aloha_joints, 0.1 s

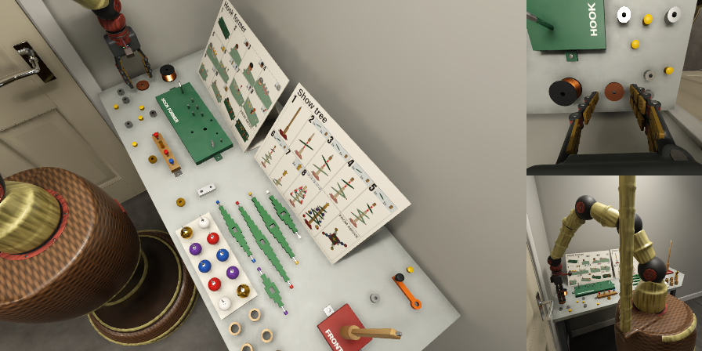R joints -36 30 29 83 0 39 -45, 526 363 51, -1 0 -100, -99 16 1, 66. Torso joints 244. Base. Camera 289 -555 877, 32 33 -89, 73 -68 1
[-0.629, 0.518, 0.500, 1.455, 0.004, 0.674, -0.785, 0.50, 0.244, 0.000, 0.000, 0.000]

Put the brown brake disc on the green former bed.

[-0.632, 0.530, 0.500, 1.445, 0.004, 0.673, -0.781, 0.50, 0.244, 0.000, 0.000, 0.000]
